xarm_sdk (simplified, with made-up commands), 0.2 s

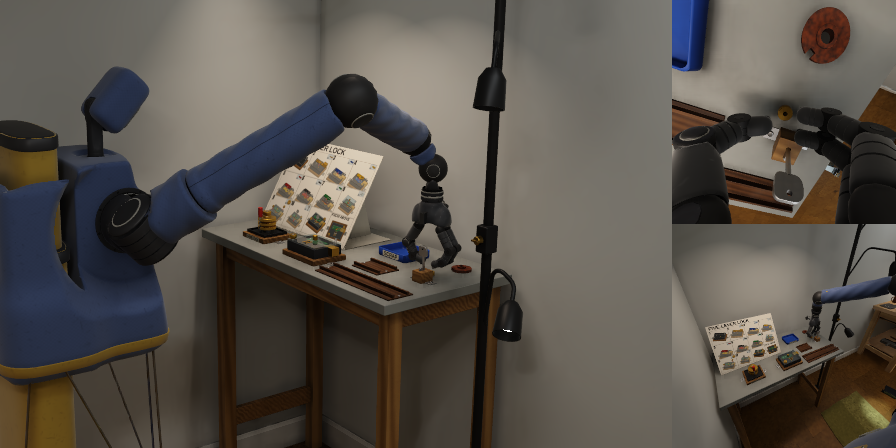R 841 -359 893, 1 0 -100, 32 -95 0, 27, tips 0 -25 159, 15 24 160, -15 24 160. Base. Camera -837 -2288 1658, 56 79 -25, 82 -57 1
arm.set_servo_cartesian([840.8, -359.1, 893.4, 179.9, -0.4, 18.8])
arm.set_gripper_position(150)
arm.move_thumb(0.0, -25.5, 158.6)
arm.move_index(15.2, 23.8, 160.0)
arm.move_middle(-15.2, 24.1, 160.0)
base.move(0.0, 0.0, 0.0)

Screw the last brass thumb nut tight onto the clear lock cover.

arm.set_servo_cartesian([843.4, -356.2, 884.5, 179.8, -0.1, 18.9])
arm.set_gripper_position(151)
arm.move_thumb(0.0, -24.7, 158.6)
arm.move_index(15.2, 23.7, 159.3)
arm.move_middle(-15.2, 24.2, 159.9)
